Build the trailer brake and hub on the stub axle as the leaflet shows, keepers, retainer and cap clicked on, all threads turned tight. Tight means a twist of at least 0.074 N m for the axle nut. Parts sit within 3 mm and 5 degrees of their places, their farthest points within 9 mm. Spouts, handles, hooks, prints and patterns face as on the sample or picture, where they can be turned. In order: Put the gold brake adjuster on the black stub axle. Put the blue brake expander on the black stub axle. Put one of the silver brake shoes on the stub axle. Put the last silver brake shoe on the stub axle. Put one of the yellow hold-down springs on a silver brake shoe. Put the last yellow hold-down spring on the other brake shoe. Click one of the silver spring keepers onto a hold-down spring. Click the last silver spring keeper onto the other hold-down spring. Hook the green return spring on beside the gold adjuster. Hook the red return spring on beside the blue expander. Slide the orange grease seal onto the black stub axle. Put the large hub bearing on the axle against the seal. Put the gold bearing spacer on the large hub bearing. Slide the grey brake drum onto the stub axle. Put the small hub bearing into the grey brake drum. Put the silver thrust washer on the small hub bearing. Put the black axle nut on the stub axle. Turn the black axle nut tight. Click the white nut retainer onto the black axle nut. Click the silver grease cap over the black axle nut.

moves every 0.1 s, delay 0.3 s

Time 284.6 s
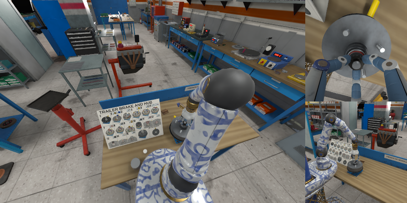C546 R561655350499600500600501504024t500480647i518511646m484510646e544535296 E485546

R500500501500556500500
R500500501500552500500
R500500501500533500500
R500500501500513500500
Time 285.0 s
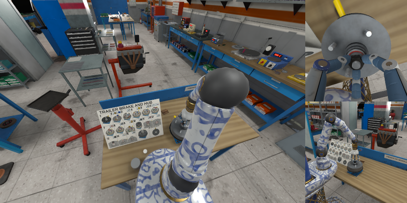C546 R561655350500600499572500431024t500480647i518511646m484510646e542535297 E485546

hold
hold
R500500500500500500500t500509496i491491495m509493495
R500500500500501500500t500503499i497497499m503498499
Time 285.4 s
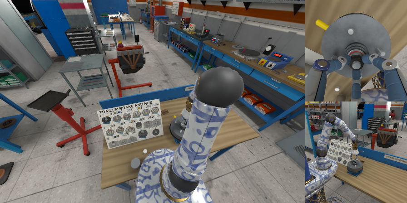C546 R561655350499600500530500405024t500480647i518511646m484510646e540535298 E485546

R500500501500500500500t500499500i501500500m499500500
R500500501500494500500t500499500i501501500m499501500
R500500500500475500500t500498500i502501500m498501500
R500500500500455500500t500498500i502501500
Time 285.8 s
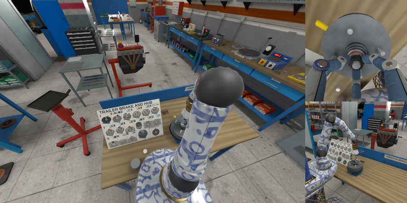C546 R561655350499600500528500404025t500479647i519511647m484510646e540535298 E485546

R500500500500445500500t500494500i505502500m495503500
R500500500500444500500t500495500
R500500500500443501500m496503500
R500500500500443501500i501500500m498501500e510500497
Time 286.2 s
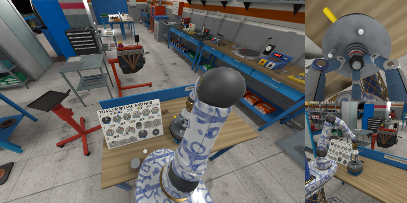C546 R561655350500600500566500425030t500477647i521513647m481511647e541535297 E485546

R500500500500443500500i499499500
R500500500500444500500
R500500500500444501500
R500500500500444501500
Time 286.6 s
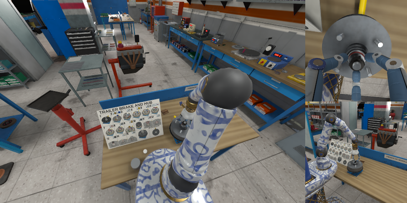C546 R561655350500600499600500497039t500473647i524514647m477514647e544535296 E485546

R501499500500443500500
R500499500500443500500
R500500500500444501500
R500500500500444501500e511502496
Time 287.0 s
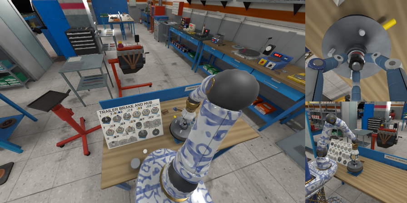C546 R561656350500600499571501571038t500473647i523513647m477514647e546535296 E485546

R500500500500443500500
R500500500501443500500
R499500500500444501500
R500500500500444501500
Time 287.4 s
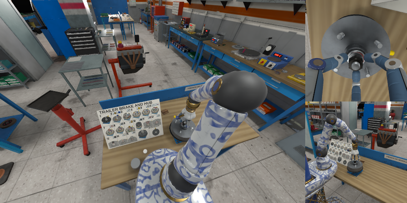C546 R561655350500600499497501600038t500473647i523513647m477514647e550535294 E485546

R500499500500443500500
R500499500501443500500e514502496
R499500500501444500500
R500500500501444500500
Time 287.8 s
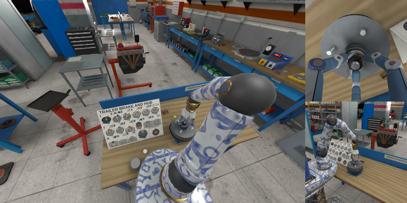C546 R561655350500600499425500566038t500473647i523513647m477514647e554536293 E485546

R500500500500444500500
R500500500500444500500
R500500500500444501500
R500500500501447501500t500504500i497499500m502498500e520508494
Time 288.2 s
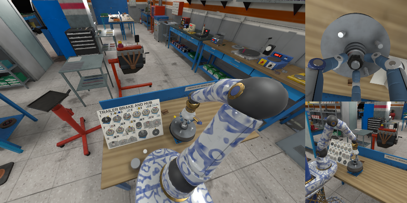C546 R561656350500600500400500491038t500473647i523513647m477514647e559538291 E485546

R500500500501463500500t500506500i495497500m504497500
R500500500500481500500
Rt500506500i495497500m505498500
R500500500500503500500i499500500m505498500
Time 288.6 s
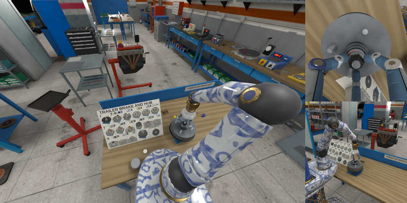C546 R561656350499600500435499424035t500474647i522513647m477513647e566540289 E485546

R500500500500523500500t500501499m505498500
R499500500500543500500m504497500
R499500500499554500500t500504498i496497498m502498499
R500500499499556500500t500509497i490495496m506496497
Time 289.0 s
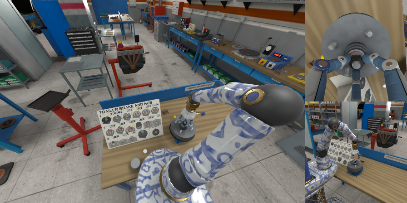C546 R561656350500600499438499421026t500479648i519512647m482511647e568541289 E485546

R500500499499556499500t500514495i486492493m511494494
R500500499500556499500t500515495i485491493m513493493
R499500499500556500500i487491493e489497503
R499499499499555500500t500513495
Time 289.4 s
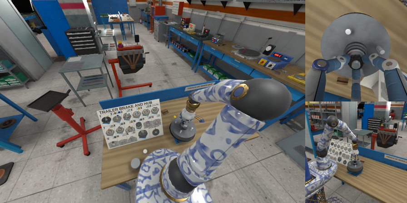C546 R561656350499600499401499486024t500479647i518511647m484509647e561538291 E485546

R499500499499555500500
R499500500499556500500
R499500499500556500500
R498500499500556500500t500513494i489490493m514493492
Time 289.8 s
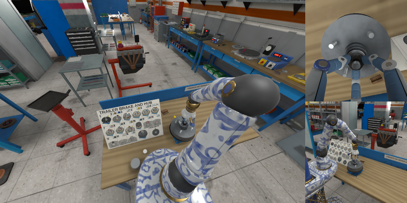C546 R561656350500600499421500561023t500480647i517511646m484509647e555537293 E485546

R498500499500556500500
R498500500499556500500
R498500500499555500500e495500502
R498500500500555500500
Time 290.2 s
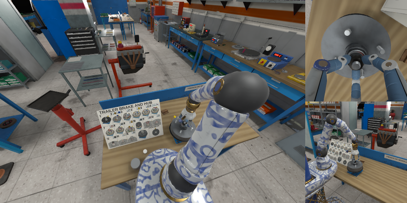C546 R561656350500600500490500599023t500480647i517511646m483509646e551536294 E485546

R498500500500556500500
R498500501500556500500i489489494
R499499501500555499500
R499499501500555499500
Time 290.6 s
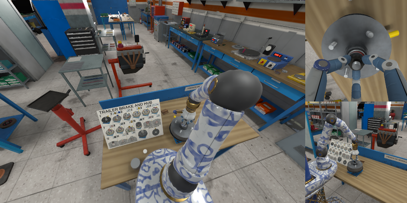C546 R561656350500600499565501576023t500481647i517512646m484510646e548535295 E485546

R499500501500556500500
R499500501500556500500
R499500501500556499500e496500501
R499500501500556499500
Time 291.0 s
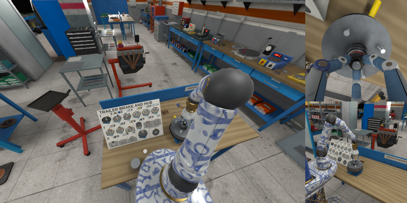C546 R561656350500600499600500506023t500481647i518511646m484510646e544535296 E485546

R500499501500556500500
R500499501500552500500
R500500501500533500500
hold
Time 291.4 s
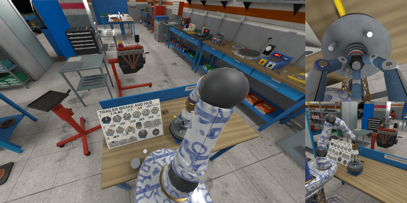C546 R561656350500600500573500432023t500481647i518511646m484510646e542535297 E485546

R501499500500502500500i488488493m513490493
hold
Rt500509496i491491495m510493495
R500500500500501500500t500503499i497497499m504498499
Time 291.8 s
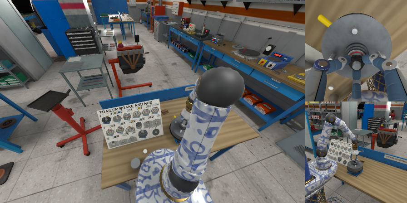C546 R561656350499600500541500409023t500481647i518511647m484510646e540535298 E485546

Rt500499500i500501500m500501500
R500499501500499500500i501501500m499501500
R501500501500494500500t500499500i502501500m498501500
R501500500500476500500t500498499m498501499
R500500500500456500500t500494500i505502500m495503500
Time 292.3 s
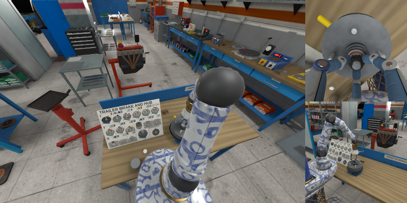C546 R561656350499600500540500408025t500479647i519512647m484511647e540535298 E485546

R500500500500446500500i503501500m495503500
R500500500500445500500t500496500m495502500
R500500500500444500500m498500500
R499499500500444501500
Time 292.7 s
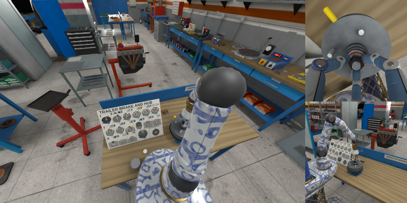C546 R561656350500600500568500426031t500477647i521513647m480512646e541535297 E485546

R500500500500444501500
R500500500500445500500e510500497
R500500500500445500500
R500499500500444501500
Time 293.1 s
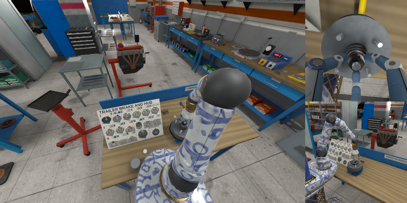C546 R561656350500600500600500498038t500473647i523513647m476514647e544535297 E485546

R500500500500444501500
R500500500500444500500
R499500500500445500500
R499500500500445500500
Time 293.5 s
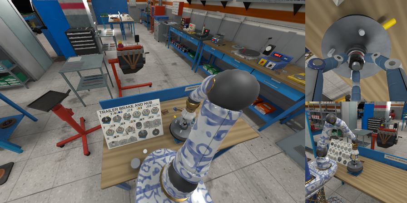C546 R561656350500600499571501570038t500473647i523513647m476514647e547535296 E485546

R500500500500444501500
R500500500500444501500
R500499500501444500500
R500499500501445500500e512502495
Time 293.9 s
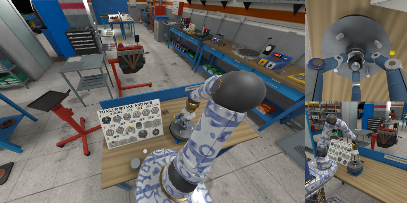C546 R561656350500600499499501600038t500473647i523513647m476514647e550536295 E485546

R500499500500445500500
R500500500500444500500
R500500500500444500500
R500500500500445500500
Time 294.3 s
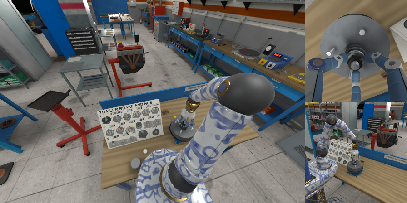C546 R561656350500600500427500569038t500473647i523513647m476514647e554536293 E485546

R500500500500445501500
R500500500501444501500e519506494
R500500500501444501500
R500500500501448500500t500503500i497498500m502499500
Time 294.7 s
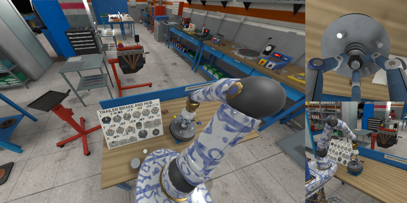C546 R561656350500600499400500495038t500473647i523513647m476514647e559538292 E485546

R500500500500464500500t500505500i495497500m504498500
R499500500500481500500
Rt500505500i495497500m504497500
R500500500500503500500t500505500i499499499m504497500
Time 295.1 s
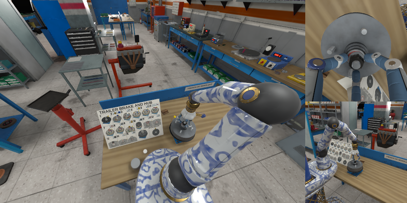C546 R561656350500600499433499426037t500473647i523513647m477513647e567540289 E485546

R500500500500523500500t500501500m504497500
R500500500500544500500t500499500m505498500
R500500499500554500500m505498500
R500500500499556500500t500505498i496498498m503499498
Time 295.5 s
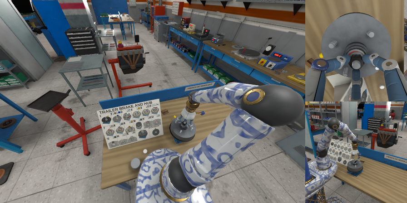C546 R561656350500600499445499417028t500478647i519511648m481511647e568541289 E485546

R500500500499556500500t500510497i491496497m507496496
R500500500499556500500t500514495i486492494m512493493e487497504
R500499499499556499500m512492493
R500500499499556499500t500513494i488492494m513492493
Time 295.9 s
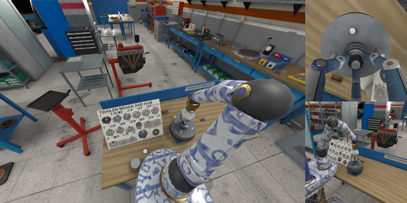C546 R561656350499600500404499472026t500477647i520511646m484509647e561538291 E485546

R499500499500555500500
R499499499500555500500t500512495i489491494
R499500499499556500500
R499500499499556500500
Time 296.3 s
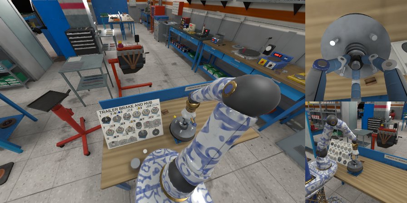C546 R561656350500600499413500550024t500479647i517511646m484509646e555537293 E485546

R499499499500556500500e494499502
R499500499500556500500
R499500499499556500500
R498500500499555500500i490490494
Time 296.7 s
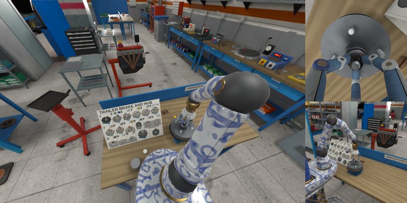C546 R561656350500600499476500597024t500479647i517511646m483509646e551536294 E485546

R498500500500555500500
R498500500500556499500
R498500500500556500500
R498500500500555500500
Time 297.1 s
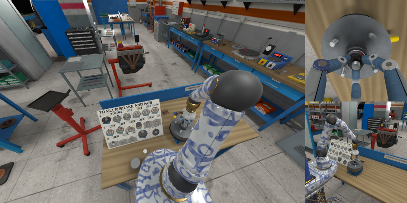C546 R561656350500600499553501585023t500480647i517511646m483509646e548536296 E485546

R499500500500555500500
R499500501499556500500e496500502
R499500501499556500500i490489494m513491493
R499500501500556499500
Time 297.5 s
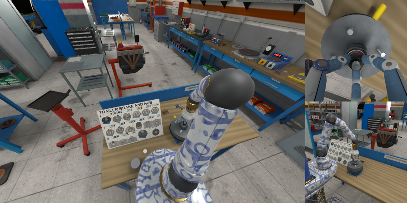C546 R561656350500600500598500521024t500480647i517511646m484510646e544535297 E485546

R499500501500556499500
R499500501500552499500
R500500501500533500500
hold
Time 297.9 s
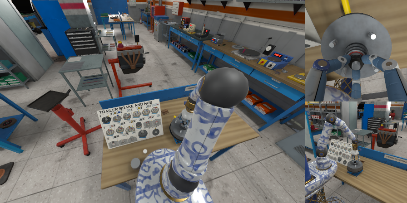C546 R561656350500600499582500443024t500480647i518511646m484510646e542535298 E485546

R500500501500502500500
hold
hold
R500500501500500500500t500509496i492492496m509492495
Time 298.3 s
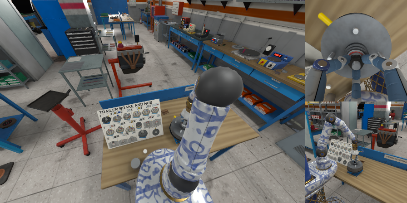C546 R561656350500600499545500411024t500480647i518510646m484510646e540535298 E485546

Rt500503499i497497499m503497499
R500500501500499500500t500499500i501500500m499500500
R500500501500493500500t500499500i501501500m499501500
R500500501500475500500t500498500i502501500m499501500
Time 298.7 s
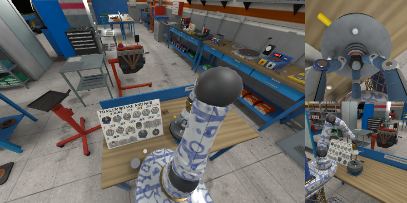C546 R561656350500600499544500410024t500480647i518511646m484510646e540535298 E485546

R500500500500456500500t500498500i502501500m498501500
R500500500500446500500t500495500i505502500m495503500
R500500500500443501500m494503499e510500496
R500500500500443501500m495503499
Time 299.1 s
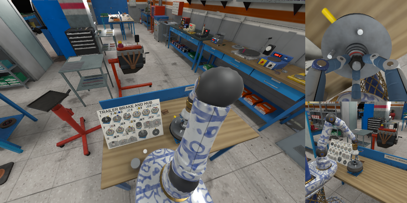C546 R561656350500600499564500423028t500478647i520512647m481511647e540535298 E485546

R500500500500444501500i501500500m498502500
R500500500500444500500m500501500
R500500500500444500500m501500500
R500500500500444501500m501499500
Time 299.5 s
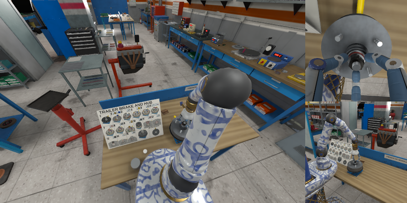C546 R561656350500600499600500493038t500473647i524514647m476514646e543535297 E485546

R500500500500444501500
R500499500500444501500
R500499500500443500500e510501496
R500500500501443500500
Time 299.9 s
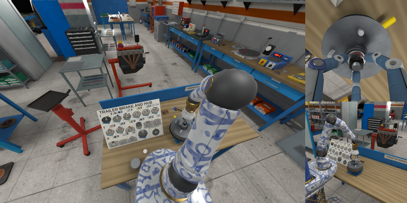C546 R561656350500600499574501567038t500473647i524514647m476514646e546535296 E485546

R500500500500444501500
R500500500500444501500
R500500500500444500500
R500500500501444500500
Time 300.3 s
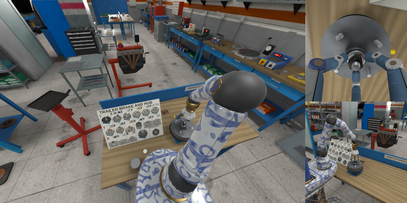C546 R561656350500600500502500600038t500473647i524514647m477514646e550536295 E485546

R499500500500444500500
R499500500500444500500e514503496
R500500500500444500500
R501499500501444501500
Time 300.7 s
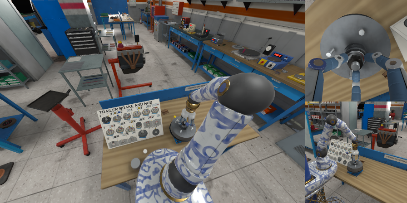C546 R561656350500600500429500570038t500473647i524514647m477514646e553536294 E485546

R500499500501444501500
R499500500500444500500
R500500500500444500500
R500500501501444500500
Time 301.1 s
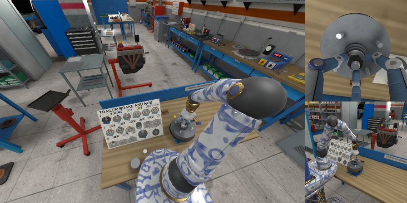C546 R561656350500600500400499497038t500473647i524514647m477514646e559538292 E485546

R500500500501447500500t500504500i497499500m502499500
R499500499500463500500t500506500i496498500m504498500
R500500500500481500500i496498500e511505498
Rt500506500i496497500m504498500
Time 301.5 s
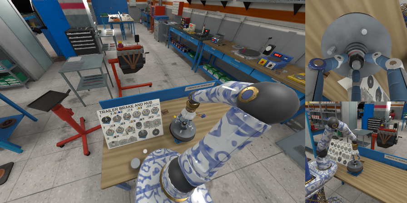C546 R561656350500600500433500426038t500473647i524514647m477514646e565540290 E485546

R500500500500503500500t500501500i496497500m504497500
R499500500500522500500i495497500m504497500
R499500500500541500500i500500499m504497500
R500500500500551500500i500501499m504498500
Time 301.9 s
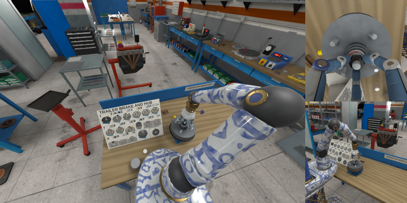C546 R561656350500600499454499411028t500479647i520512647m481511646e570542289 E485546

R500500500500552500500t500503499i497499499m501500500
R500500499499552500500t500507497i491496497m506497497
R500500499499553500500t500511495i486492494m511494494
R500500500499553500500t500514494i485491493m514493492
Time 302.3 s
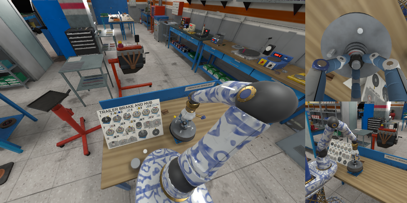C546 R561656350500600500413500450027t500478647i520511647m484509647e565539290 E485546

R500500499500552500500
R499500499500552500500
R499500499499553500500m514493493
R499500499499553500500i488491494e493499503
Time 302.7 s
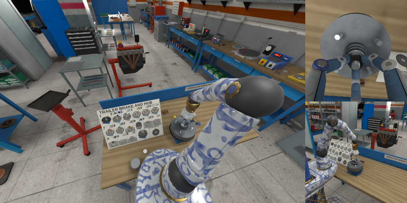C546 R561656350500600499403500524023t500479647i517510646m484508646e558537292 E485546

R499500499499552500500
R499500499499552500500
R498500499499553500500
R498500499500553500500
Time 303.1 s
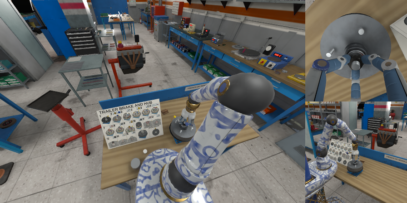C546 R561656350500600500446500584023t500479647i517510646m483508646e553536294 E485546

R498500499500549500500
R498500499500531500500
R498500500499512500500
hold
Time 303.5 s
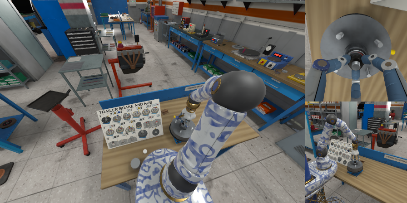C546 R561656350500600500519500598023t500479647i517511646m483509646e549536295 E485546

Ri488489493m515492492
R498500500500500500500
R498500500500506500500
R498500500500513500500
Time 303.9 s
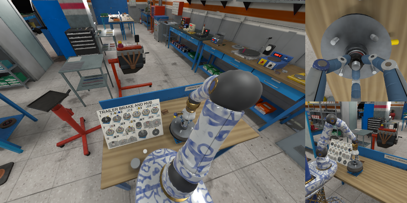C546 R561656350500600499537501593023t500480647i517511647m484509646e548536296 E485546

R498500500500517500500
R498500500500518500500
R497500500500517500500
R497500500499517500500
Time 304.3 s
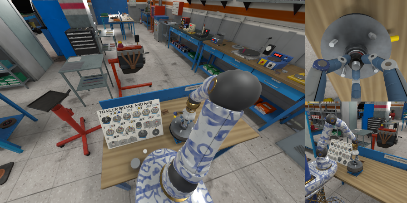C546 R561656350500600500549500587023t500480647i517510646m484509646e548536296 E485546

R498500500499518500500
R498500501500518500500
R498500501500517500500
R498500501500517500500t500511495i486492493m513489492
